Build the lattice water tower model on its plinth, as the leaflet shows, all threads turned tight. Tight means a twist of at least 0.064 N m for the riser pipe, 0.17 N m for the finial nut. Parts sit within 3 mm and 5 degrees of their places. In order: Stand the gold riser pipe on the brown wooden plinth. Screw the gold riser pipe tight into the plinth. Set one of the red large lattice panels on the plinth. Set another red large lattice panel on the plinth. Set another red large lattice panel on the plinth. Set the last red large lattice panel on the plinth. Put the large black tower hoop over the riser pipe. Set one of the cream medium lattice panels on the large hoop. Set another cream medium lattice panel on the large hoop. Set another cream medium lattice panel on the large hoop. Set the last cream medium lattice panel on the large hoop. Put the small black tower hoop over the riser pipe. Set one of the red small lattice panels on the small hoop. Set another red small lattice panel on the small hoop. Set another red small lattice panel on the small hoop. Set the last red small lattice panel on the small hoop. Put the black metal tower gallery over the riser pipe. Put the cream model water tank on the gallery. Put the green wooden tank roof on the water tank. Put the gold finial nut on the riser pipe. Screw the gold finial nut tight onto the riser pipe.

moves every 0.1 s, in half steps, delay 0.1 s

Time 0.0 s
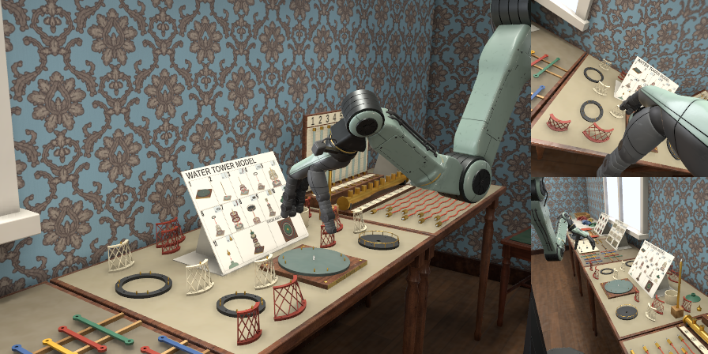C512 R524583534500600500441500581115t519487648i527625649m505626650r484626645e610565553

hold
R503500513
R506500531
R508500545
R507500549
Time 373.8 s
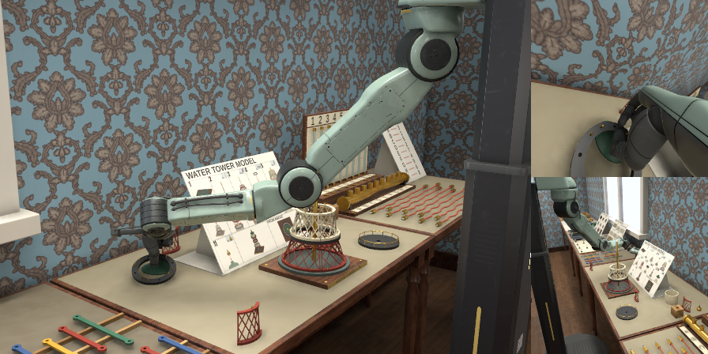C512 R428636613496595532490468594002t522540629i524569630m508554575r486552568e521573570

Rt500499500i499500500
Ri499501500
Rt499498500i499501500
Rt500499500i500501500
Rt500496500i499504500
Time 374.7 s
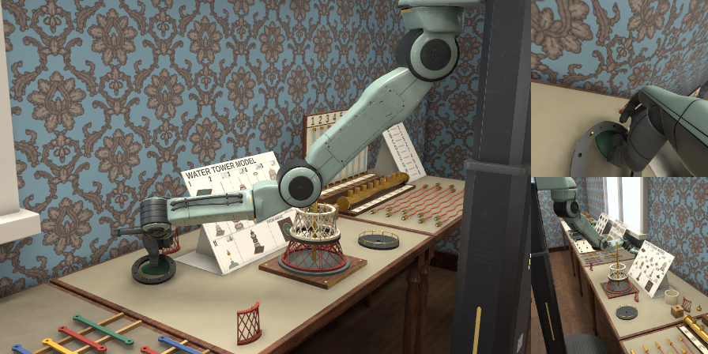C512 R428636613496595532490468594017t522531629i523580630m508553581r486551572e521573570

Rm500499506r500498505
Rm500499505r500498505
hold
Rm500500502
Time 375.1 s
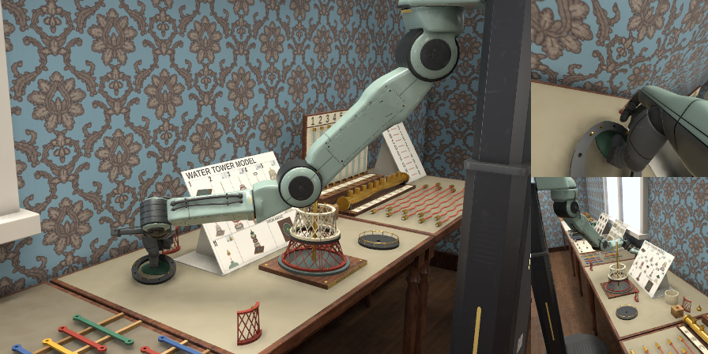C512 R428636613496595532490468594017t522531629i523582631m508552588r487548579e521573570

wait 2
R502492501
R500484503
R500478503
R500474500
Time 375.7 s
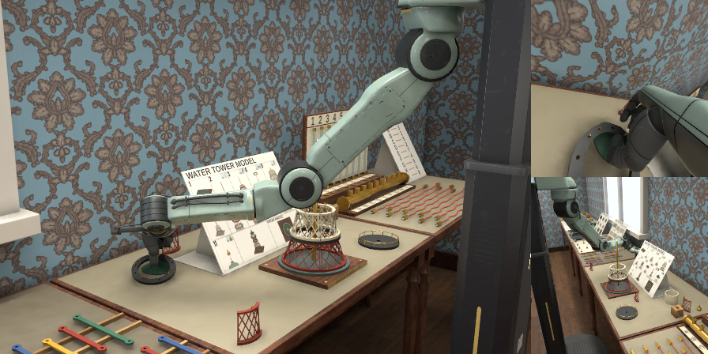C512 R428634613496595532490468594017t522531629i523582631m508552590r487548580e522573571

R500472500
R500472500
R500482500
hold
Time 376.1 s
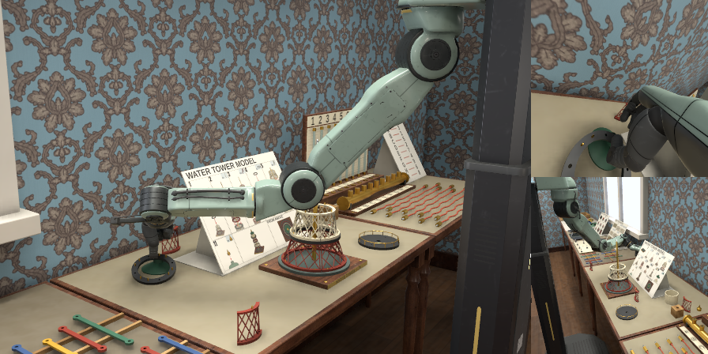C512 R428628613496595532490468594017t522531629i523582631m508552590r487548580e523574571

R500500500
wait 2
Rt500495506i499510504m500502506r500500501
Rt500474516i499530507m498516528r499501515
Rt499449513i502550503m497556545r497529546
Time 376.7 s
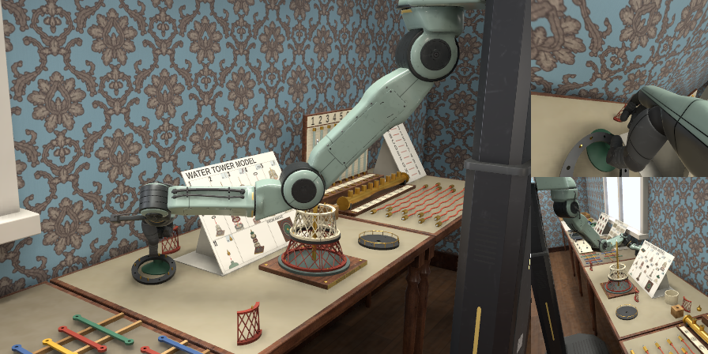C512 R428627613496595532490468594024t522528633i522588634m508553594r487548581e523574571

Rt495439495i504553495m497585533r496582550
Rt496453483i505539491m499584507r498601524
Ri504523490m501550491r501569499
Rt501491490m501520492r502527491
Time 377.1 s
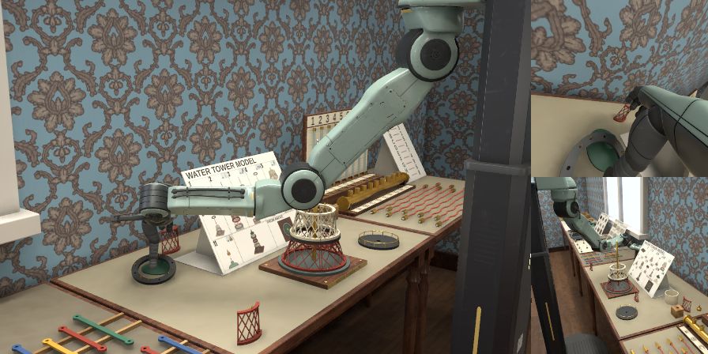C512 R428627613496595532490468594115t518461632i526648631m505645633r483637632e523574571

Rr500512493
Rm500502499
Rt500502501i500499502m500499502r500502500
R501500498497494500500t500506504i500495505m500495505r500494506
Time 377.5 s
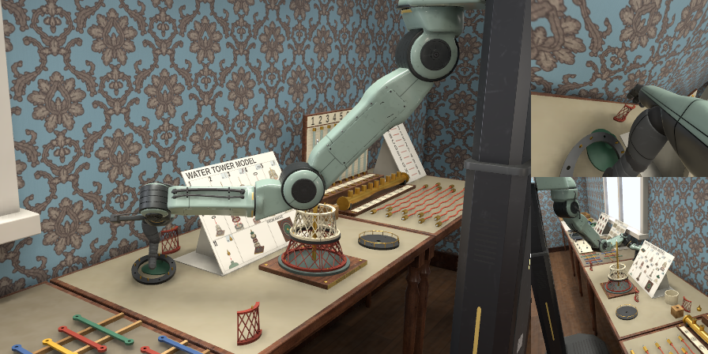C512 R428627613496595532490468594115t519456626i528655626m505655627r484655623e523574571

R501498498496486499500t500508508i500492508m500491508r500490510
R503496497495480496500t500510509i500490509m500489509r500489510
R503494493494474498500t500511509i500489509m500489509r500489509
R503492493494468498500t500510507i500489508m500489508r500489508
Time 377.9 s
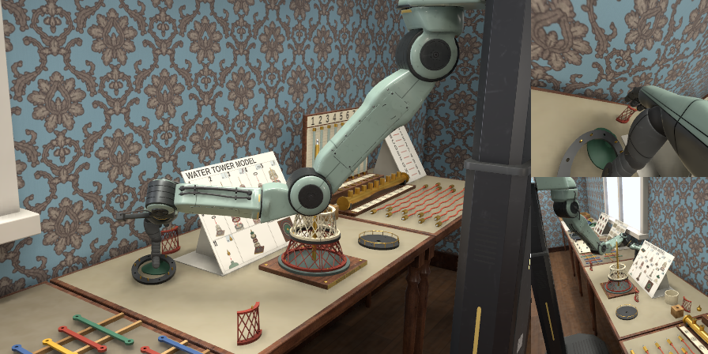C512 R428627612494596528478472593115t519466635i527646636m505645637r484644634e527578571

R503492493494466495500t500507505i500489508m500489508r500490507
R502492491494466495500t500504502m500495503r500495503
R501494493493464497500t500503501i500495503m500495503r500496502
R501496493493464497500t500503501i500496502m500497502
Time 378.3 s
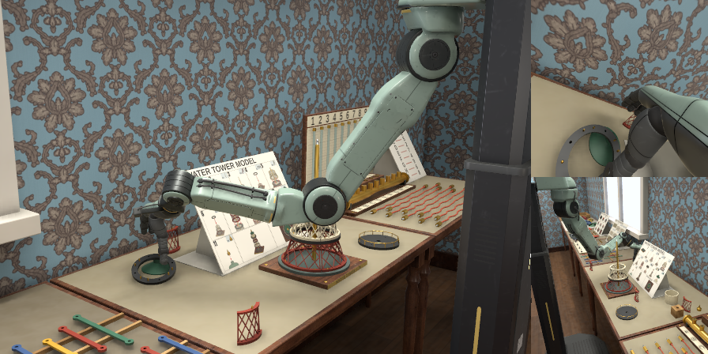C512 R428625610491597521453477585115t519476641i527633645m505634645r484633642e536584574

R501496493494466495500t500505503
R501496493494466495500t500502500i500496502m500499500
R501498493494466495500t500499499i500499500m500499500
R500498490494464495500t500501501
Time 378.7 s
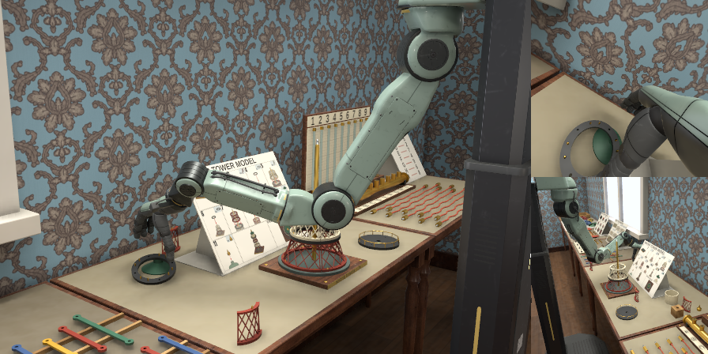C512 R428624608491599514431484570115t519480643i527629647m505631647r484631643e542588576

R500500490497464495500t500504502i500498501m500499501
R501502493497466495500t500515504i500492503m500496501
R499502492495466493500t500500501i500501500m500501500
R500502490495464493500t500501501i500501500m500499500
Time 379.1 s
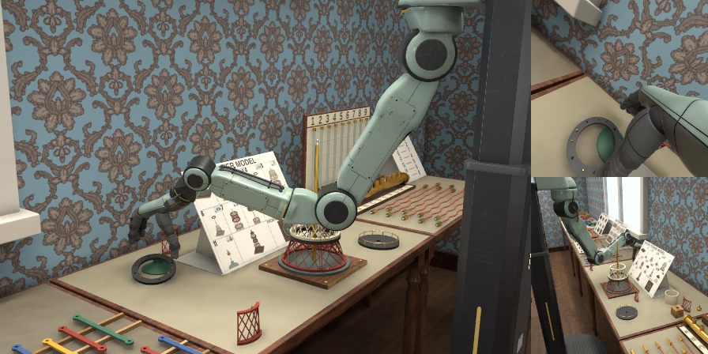C512 R428625606492599508413489549115t519488646i527625648m505628648r484631643e544589579

R502502488497464495500t500494499i500505498m500502500
R502504488499466494500
R500506487499466494500i500502499
R501508486498464493500
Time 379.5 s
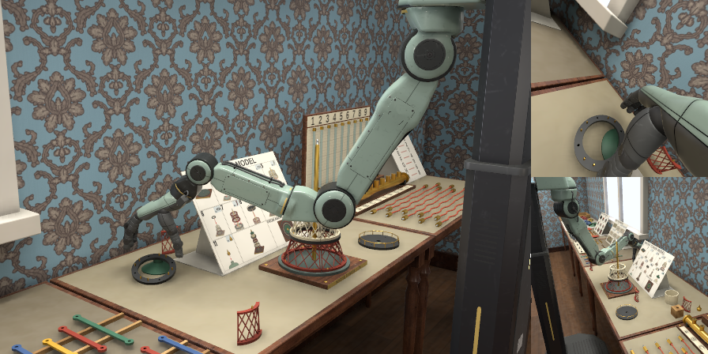C512 R428626603495600506403494523115t519483645i527629646m505630647r484631643e544589582

R503508484498466493500
R504508485499470494500
R503508487501474496500
R502504491500480497500
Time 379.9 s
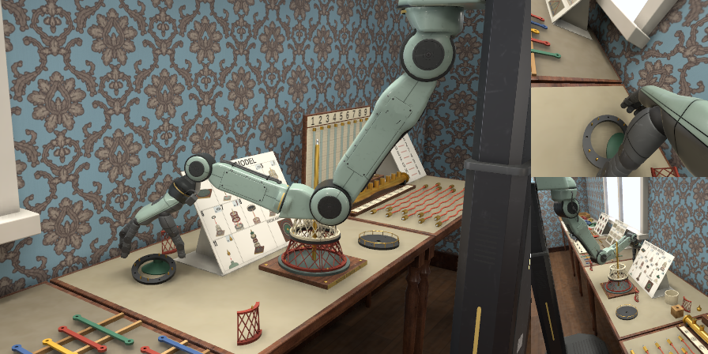C512 R429627599499600505400499498115t519483645i527630646m505630647r484631643e543588584

R502502494500486497500
R501502498501492498500
R500500500500498500500
R500500500
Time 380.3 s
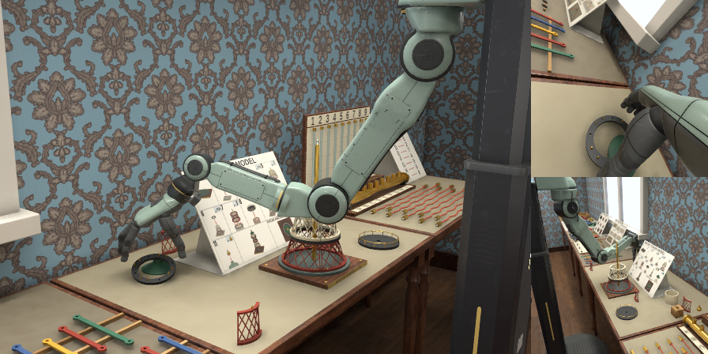C512 R429628598500600505401500488115t519483645i527630646m505630647r484631643e541587585

hold
R500502500
R499514502
R500526503
R499534504500502500500
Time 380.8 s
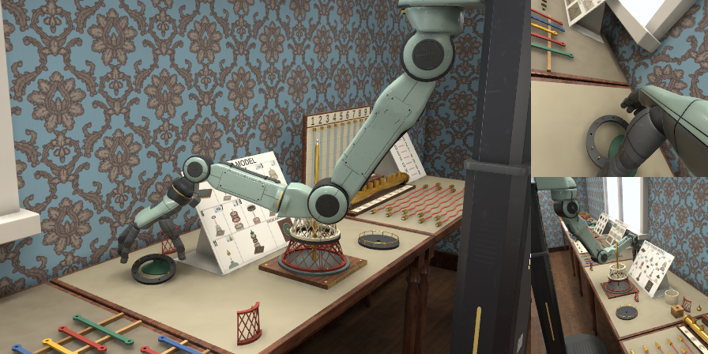C512 R429630598500600505401500489115t519483645i527630646m505630647r484631643e541587585

R497532503502502501500
R499530504
R500524503
R499514502
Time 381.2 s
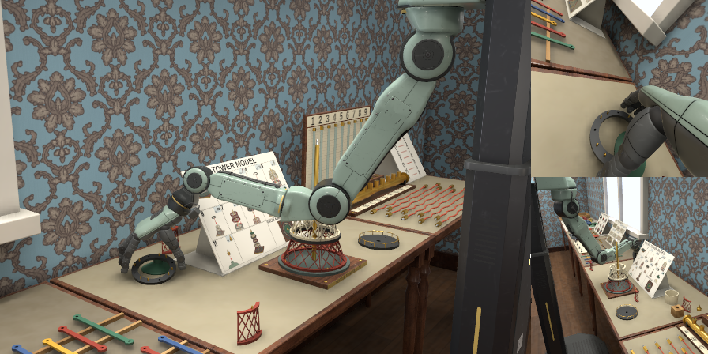C512 R429637599500600505401500490115t519483645i527630646m505630647r484631643e542587585

hold
R500500500
hold
Rt500502501i500499501m500498501r500499501
Rt500505503i500496503m500495503r500496503
Rt500508503i500492503m500491502r500492503
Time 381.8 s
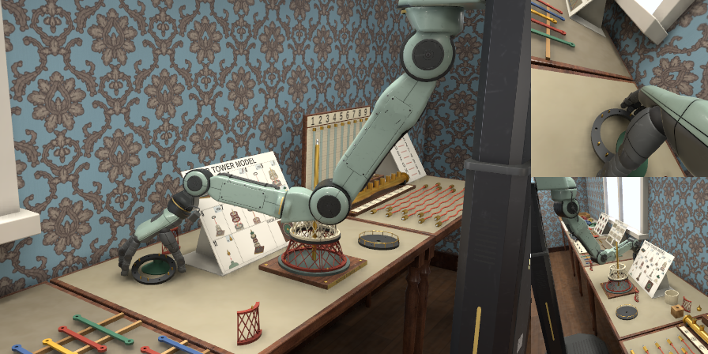C512 R429638599499600505401500489115t519483645i527630646m505630648r484631643e542587585

Rt500510503i500490503m500490501r500490502
Rt500511501i500489501m500489500r500489500
Rt500498500i500498501m500489500r500489500
Rt500502500i500496501m500499500r500495500
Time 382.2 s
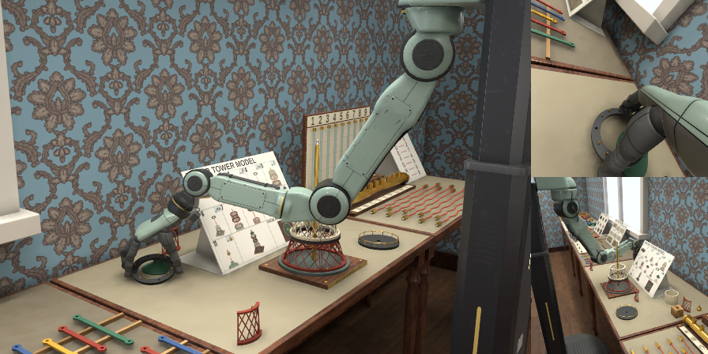C512 R429638599499600505401500489111t519490648i528621649m505620650r484620646e542587585

Rt500515504i499491503m500498501
Rt500530505i499485503m500498501
Rt500531505i499484503m500495501
Ri499480502m500491500
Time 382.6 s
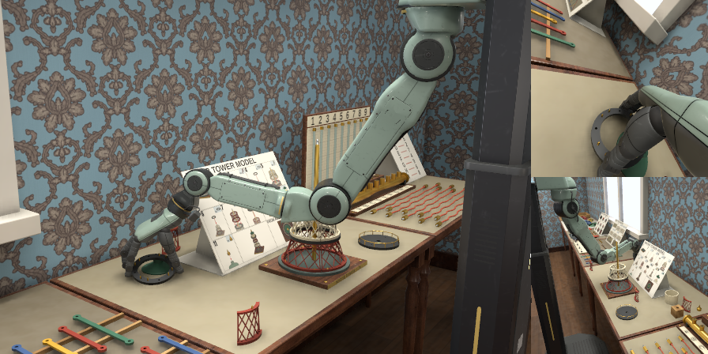C512 R429638599499600505401500489110t520490648i528621650m505619650r484614646e542587585

Rr500499500
Rm501490500
Rt500527504
R500498500
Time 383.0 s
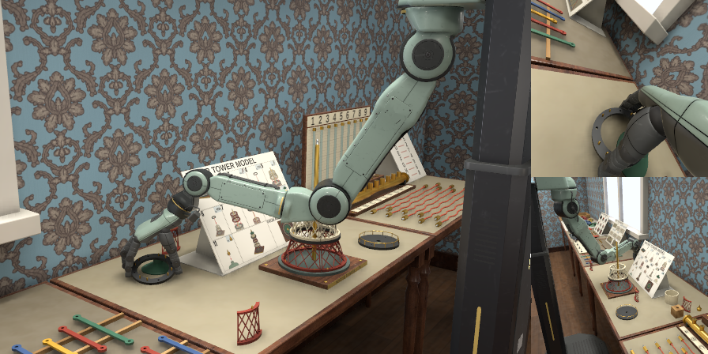C512 R429638599500600505401500489107t519492649i528620650m505618650r484614646e542587585

R500490500
R500482500
R500472500
R502466501t500527503i499482502m500492500r500499500
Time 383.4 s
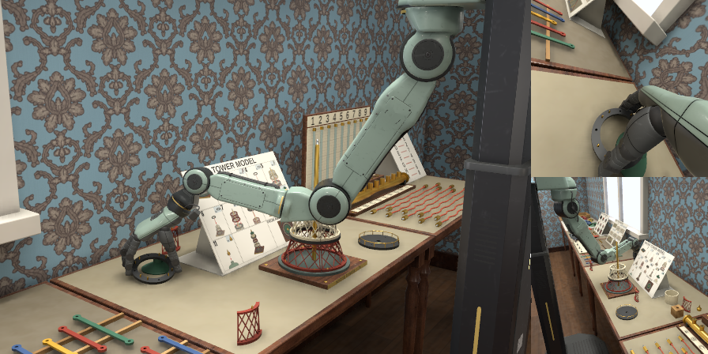C512 R429636599499600505401500490101t520496650i528617650m505615650r484614646e542587585

R502466501t501513499i500491499m500494499r500497500
R499468502t501508498i500494499
R500482500t500471496i500512498m500502500r500499500
Rt499472497i500513499r500499500
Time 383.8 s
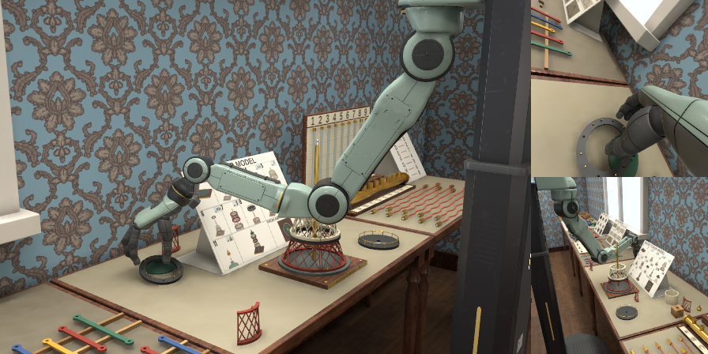C512 R429629599499600506401500490057t520525652i527597651m506605649r484611646e541587585

Rt499481497
R500500500t500496498
Rt500502499m500501500
Rt500503500i500498500m500499500
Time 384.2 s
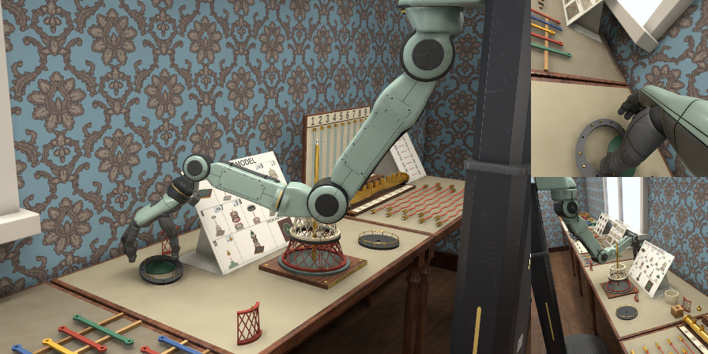C512 R429628599499600506401500490090t519499649i527609650m505609650r484611645e541587585

R503500500500498500500t500504501m499500500r500501500
R510498498499492502500t500496500i500506500m500507500r500507500
R517498495499488502500t500485497i500517497m500517498r500516498
R519498495497484503500t500481496i500521496m500520497r500517497
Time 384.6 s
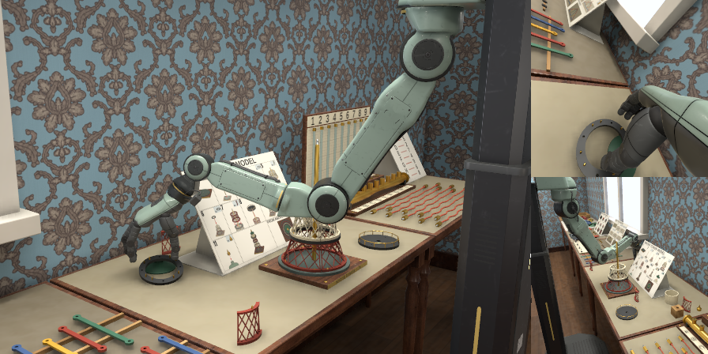C512 R430628599499600505401500487089t520502649i527609650m505611650r484613646e542587586

R518500497496482505500r500513497
R517502495495486503500t500493498
R513502497496492502500
R506500499499496502500
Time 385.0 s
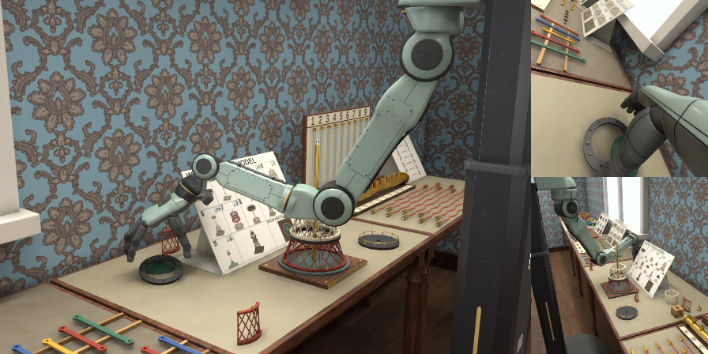C512 R434628598495600502403496475115t520483645i527630646m505630647r484631643e545589586

hold
hold
R500516500498504499500
R500530503498508499500
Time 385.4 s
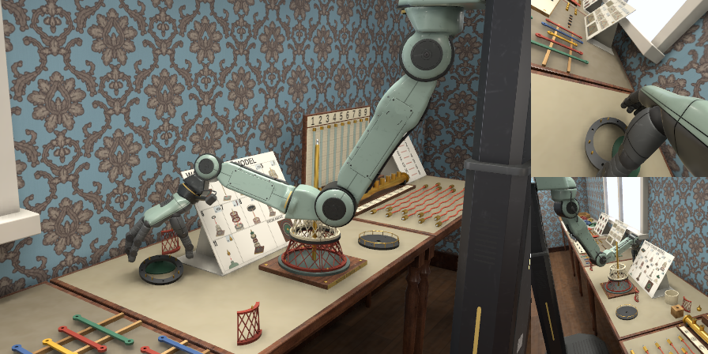C512 R434628598495600502404495473115t520482645i527630646m505630647r484631642e546589587

R499534504500510500500
R497532503502508501500
R500532503501508498500
R499526504500508500500
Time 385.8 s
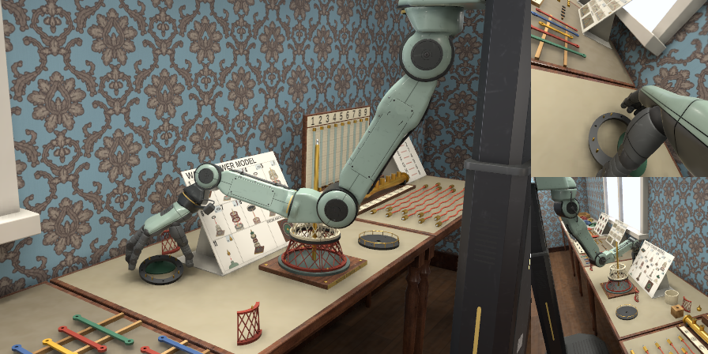C512 R434635598495600502402496480115t520482645i527630646m505630647r484631642e548590586

R499514502
hold
hold
hold
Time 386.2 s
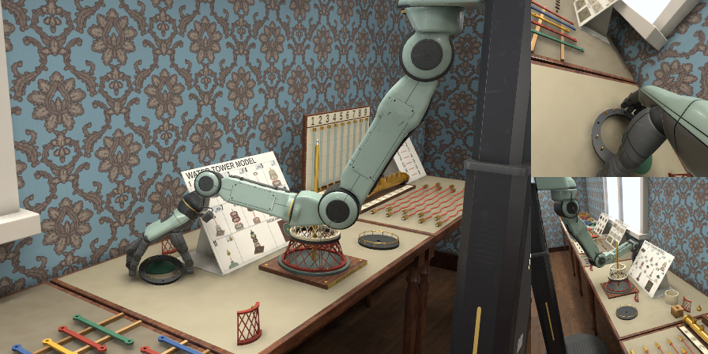C512 R434639599495600502402496483115t520482645i527630646m505630647r484631642e548590586

hold
Rt500503502i500497502m500497502r500498502
Rt500506503i500493503m500494503r500494503
Rt500509503i500490503m500491502r500491503
Rt500511502i500489502m500489501r500489501
Rt500506501i500491501m500489500r500489500
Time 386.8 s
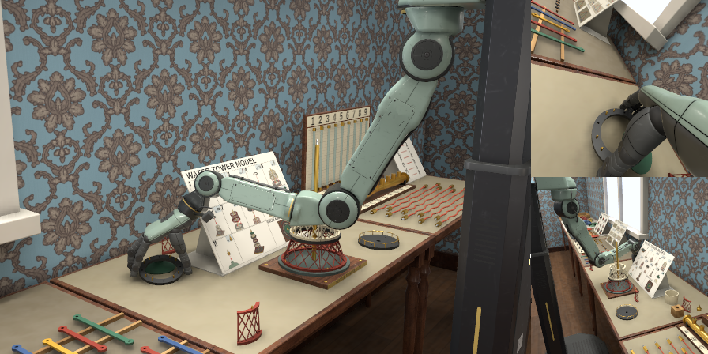C512 R434639599495600502402496483115t520486647i527625649m505626649r484627645e548590586

Rt500495498i500498500m500499500
Rt500506502i500494502m500499501
Rt500520504i500489503m500497501
Rt500530504i500485502m500492500
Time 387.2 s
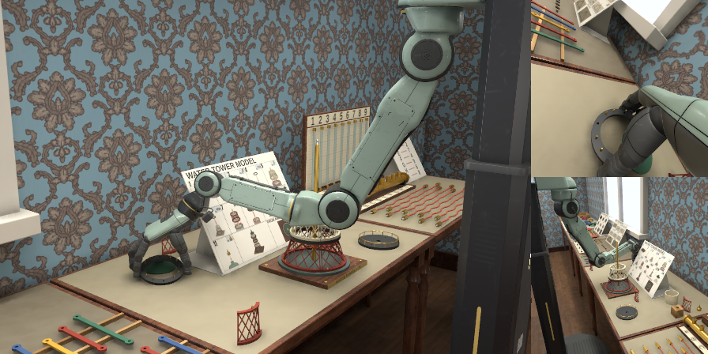C512 R434639599495600502402496483112t520487647i527619650m505619650r484615645e548590585

Rt501528503i499485502
Rt501530505i499479501m501487500r500497500
Ri499478501r500495500
Rm501488500
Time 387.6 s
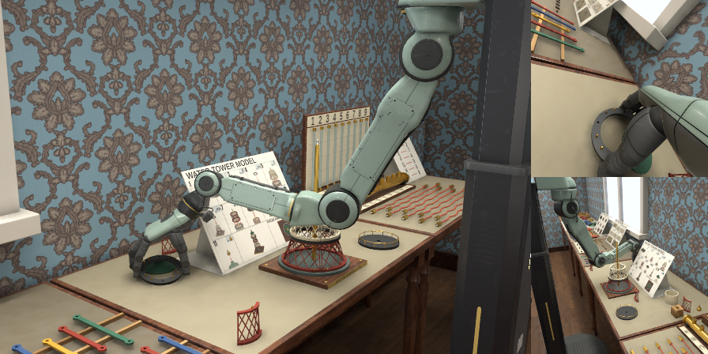C512 R434639599495600502402496483108t520491648i528619650m504618650r484614645e548590586

Ri499480502m501490500
R502498501m501491500r500496501
R500490500
R500480500
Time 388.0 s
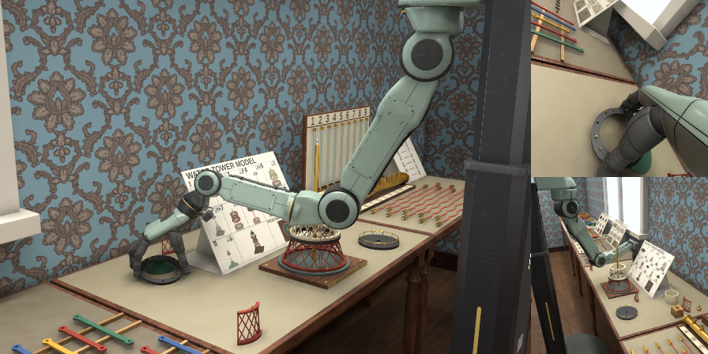C512 R434638599495600502402496483108t520490648i528618649m505616650r484610645e548590586

R500470500i498480502r500497500
R500468500t500514499i499489499m500494499r500497500
R500464500t500508498i500493499m500494500r500499500
R502474501t500508496m500494499
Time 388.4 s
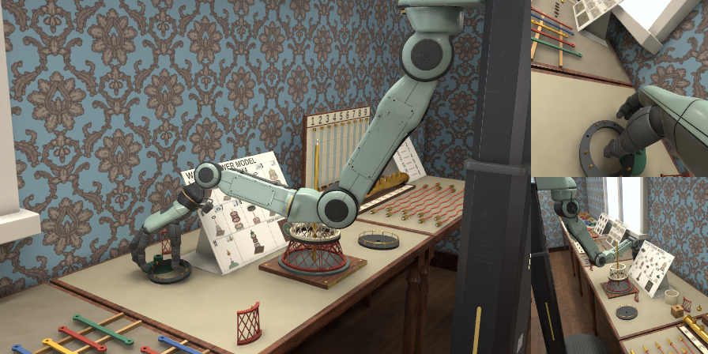C512 R434632599495600502402496483061t520521653i527597651m506607650r484606646e547590586

R500488500t499478497i501515500m500506501r500505500
hold
Ri500513499m500507500
hold
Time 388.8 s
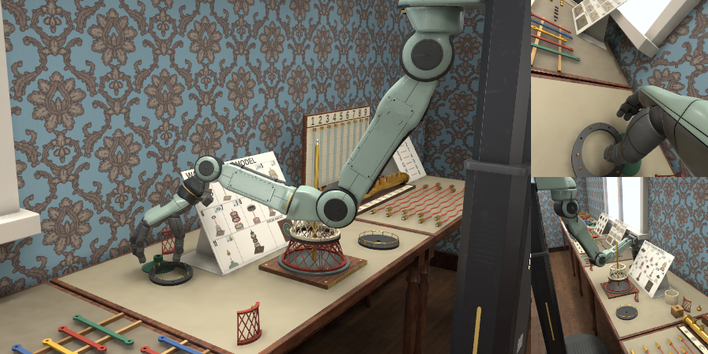C512 R434629599495600502402496483078t519510650i527606651m506608650r484610646e547590586

hold
hold
hold
hold
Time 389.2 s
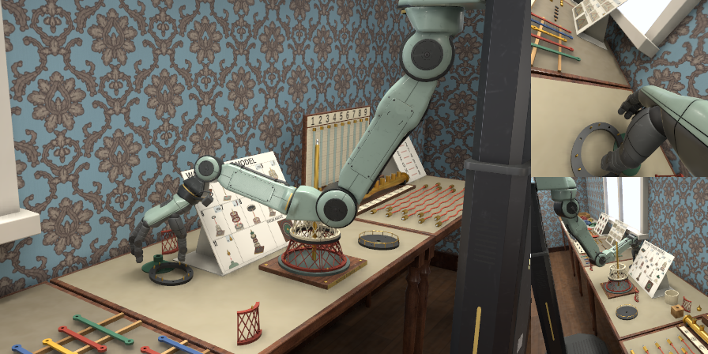C512 R434629599495600502402496483088t519503649i527610650m506610650r484610646e547590586

Rm500499500
Rt500497500i498504501m500485497r500493499
Rt500491500i496508500m500459480r500470491
Rt500487499i494509500m501450458r501444466
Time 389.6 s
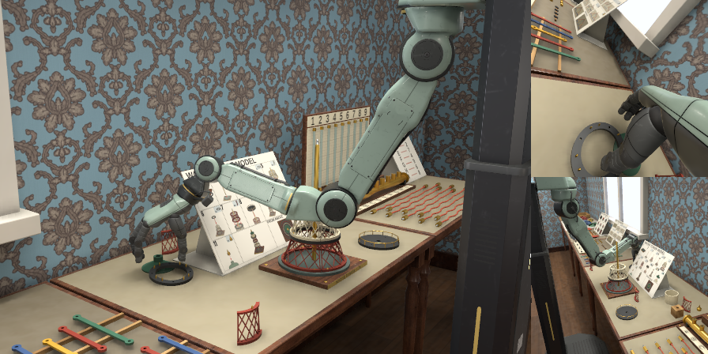C512 R434629599495600502402496483087t519502649i527611650m506606649r484609646e547590586

Rt501488498i495510498m502464451r502449447
Ri497507498m502484467r502472452
Rm501496487r501493473
Rt500499500m501498492r501498490
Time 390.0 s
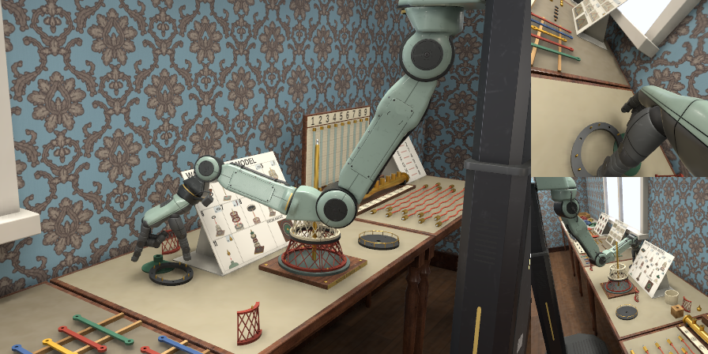C512 R434629599495600502402496483081t520487647i520622649m508554596r486548590e547590586

Rm500499494r500500493
hold
Rr500501496
hold
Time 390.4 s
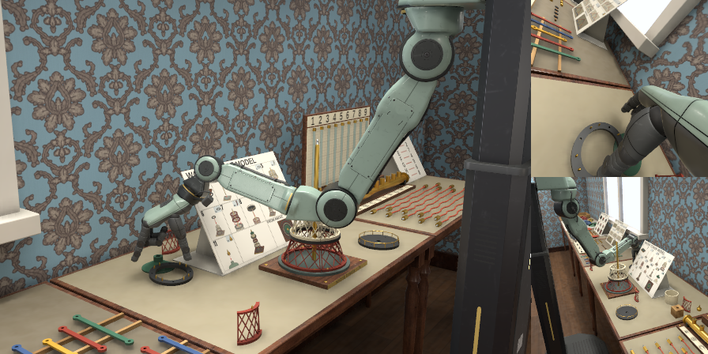C512 R434629599495600502402496483081t520487647i520622649m508552590r486548580e547590586

hold
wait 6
R504498498503494500500t500507501i499497500
R509494495506488499500t500509501i500495500
R515494491508482499500t500508501i500496500
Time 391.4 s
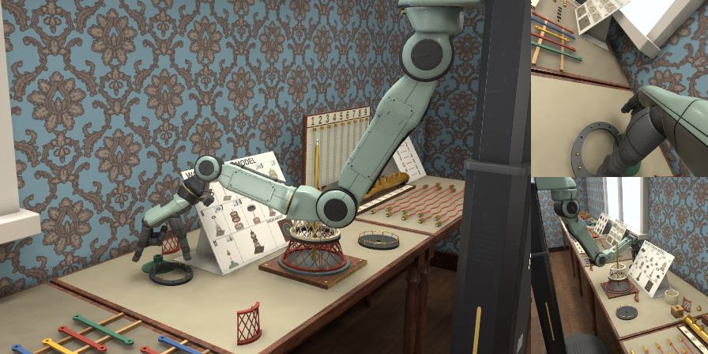C512 R434628598495600503402496480075t520491648i520618650m508552590r486548580e547590586

R519494489511476499500t500506500i500501499
R521496486513472500500t500505500
R523498485513470503500t499505500
R524502486513470503500t500506500i500510498
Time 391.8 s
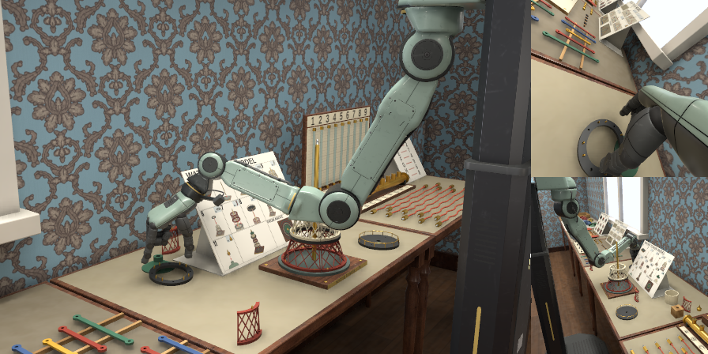C512 R439627596494599511408498461063t520500649i520612652m508552590r486548580e549591585

R526506487509474502500t500505500
R522506489506482502500t500505500
R515506494506488502500t500505500
R508504496t500505500
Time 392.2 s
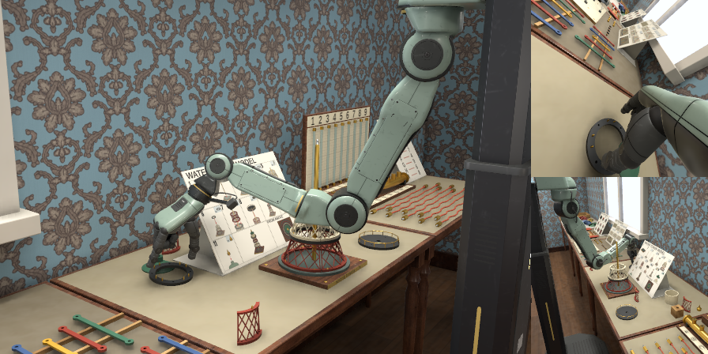C512 R443628594489598517416500446061t520505649i520619650m508552590r486548580e553593584

R503500500500498500500t500505500
Rt500504500
Rt500504500
hold
Rt500503500
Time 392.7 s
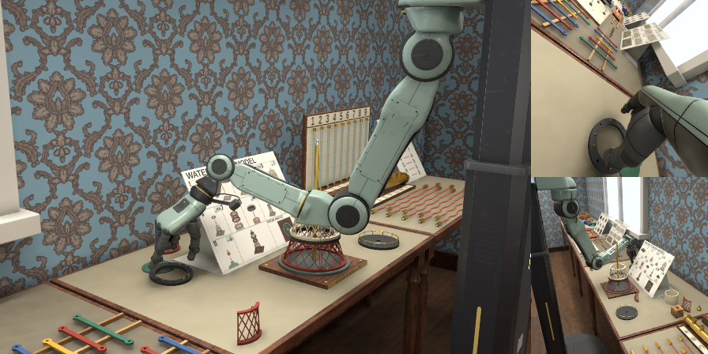C512 R444628593488598517417500444056t520511649i520619650m508552590r486548580e554593584

Rt499503500
hold
Rt500503500
hold
Rt500502500
hold
Rt500502500
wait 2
Rt500501500
Rt500501500
hold
Rt500501500
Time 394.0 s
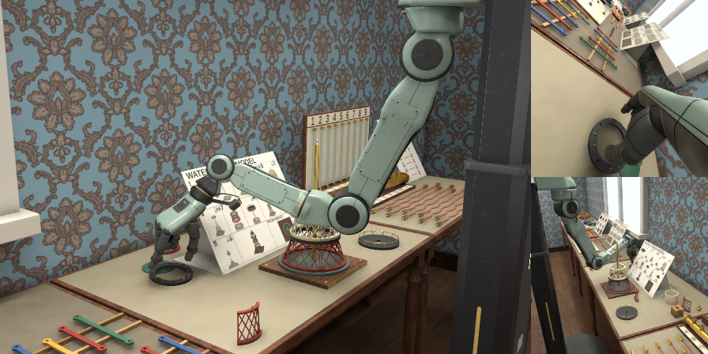C512 R444628594488598517417500444048t520519649i520619650m508552590r486548580e554593584

Rt500501500
hold
Rt500501500
hold
Rt500499500i500498500m500500499
Rt500496500i500502499m500500499
Rt499500500i500500499m501500500
Rt500501500i499502499m500500501
hold
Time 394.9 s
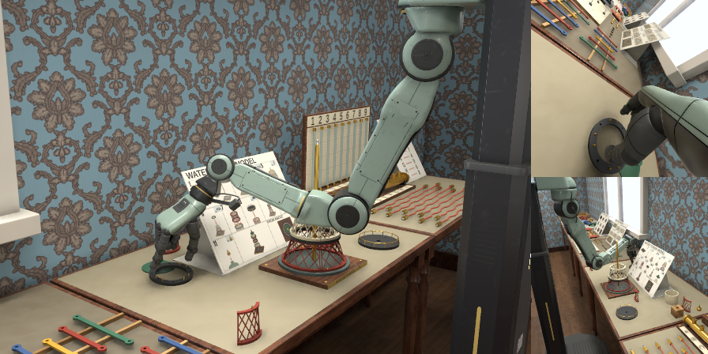C512 R444628594488598517417500444046t519518649i520615651m508552589r486548580e554593584

Rt500502500
hold
hold
R500512500t500502500i500509498
R500524500
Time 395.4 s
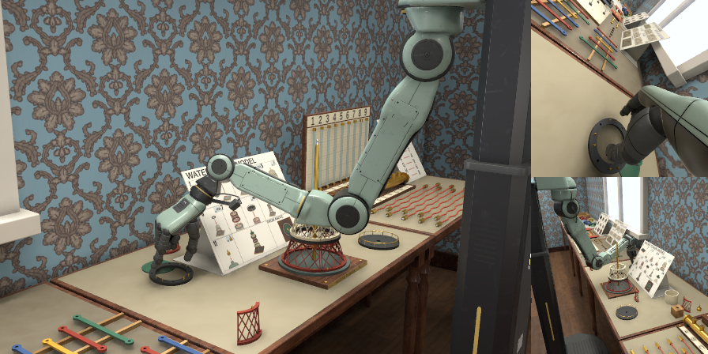C512 R444629594488598517417500444042t519521649i519612652m508552590r486548580e554593584

R500530500
R501532498t500502500i500503499
R501532498
R501530498
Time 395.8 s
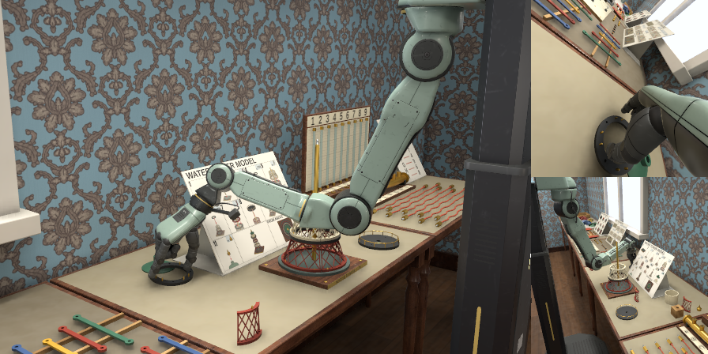C512 R444635593488598517417500444044t519523649i519619650m508552590r486548580e555594583

R505522494
R513518484
R516518477498500499500
R517516473
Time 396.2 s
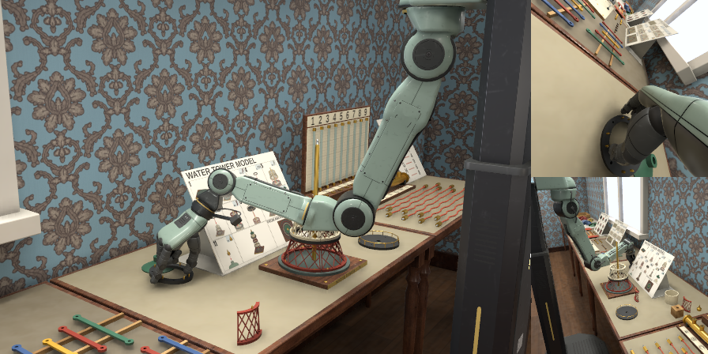C512 R445638591488598518417500444043t513523648i520618651m508552590r486548580e556594583

R518510474
R519506477
R511488486
R504470495
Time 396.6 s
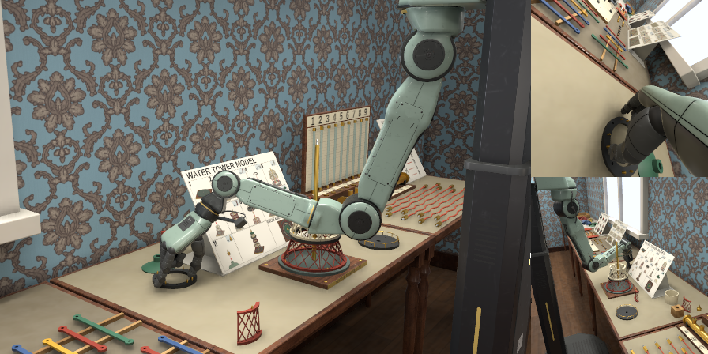C512 R449638587489598518417501444043t515523648i520618651m508552590r486548580e560596580

R499460502
R499462502t501501500
R499476502
hold
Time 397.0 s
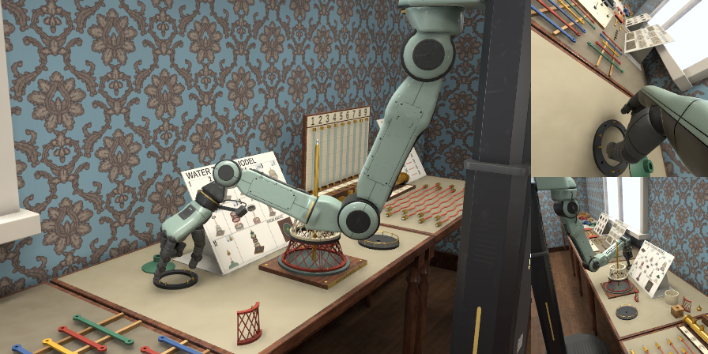C512 R449631587489598517417500444042t519524649i520618651m508552590r486548580e559595581

hold
Rt500497500
Rt500501500i500498501m500500498r500500499
Rt500497500i500502499m500500499r500501500
Rt500501500i500499499
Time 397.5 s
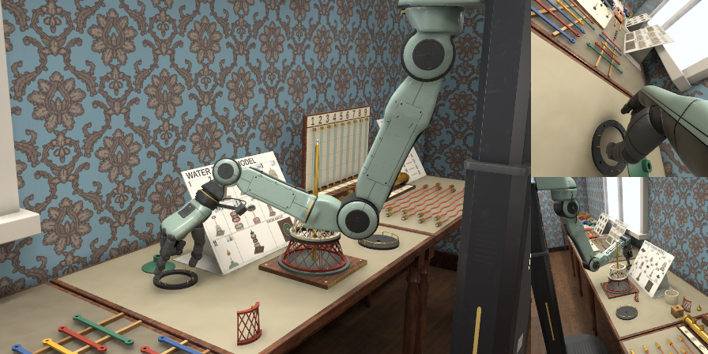C512 R449630587489598517417500444042t519523649i520617651m508552589r486548579e559595581

Rt500501500i500498499m500500501r500500501
Rt500501500i500495500
Rt500501500i500494500
Ri500494500
